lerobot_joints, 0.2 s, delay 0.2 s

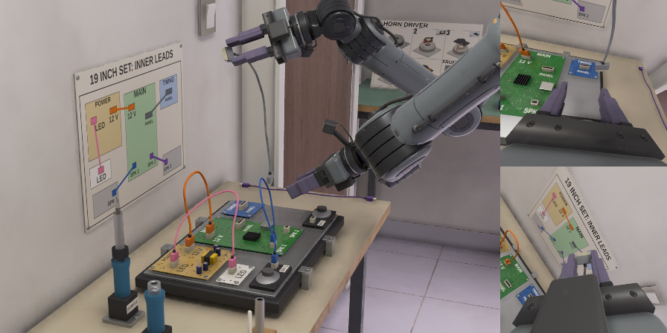R joints 24 14 -26 117 -4 -64 -37, 626 -91 408, 92 22 -33, 39 -36 85, 29. L joints 47 -4 -105 73 39 -73 -116, 505 -155 115, 85 -7 -53, -9 -100 0, 60. Torso joints 469. Base. Camera 169 1344 645, 27 -91 -30, -96 -28 0
{"right_j1.pos": 23.6, "right_j2.pos": 14.3, "right_j3.pos": -25.7, "right_j4.pos": 117.3, "right_j5.pos": -4.3, "right_j6.pos": -63.6, "right_j7.pos": -37.1, "right_grip.pos": 31, "left_j1.pos": 46.7, "left_j2.pos": -4.2, "left_j3.pos": -105.5, "left_j4.pos": 73.3, "left_j5.pos": 38.9, "left_j6.pos": -72.5, "left_j7.pos": -115.7, "left_grip.pos": 63, "t1.pos": 468.6, "forward.pos": 0.0, "left.pos": 0.0, "turn_left.pos": 0.0}

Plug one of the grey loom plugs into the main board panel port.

{"right_j1.pos": 23.6, "right_j2.pos": 14.3, "right_j3.pos": -25.7, "right_j4.pos": 117.3, "right_j5.pos": -4.2, "right_j6.pos": -63.5, "right_j7.pos": -37.1, "right_grip.pos": 0, "left_j1.pos": 46.7, "left_j2.pos": -4.2, "left_j3.pos": -105.4, "left_j4.pos": 73.3, "left_j5.pos": 38.9, "left_j6.pos": -72.5, "left_j7.pos": -115.7, "left_grip.pos": 63, "t1.pos": 468.6, "forward.pos": 0.1, "left.pos": -0.1, "turn_left.pos": 0.0}
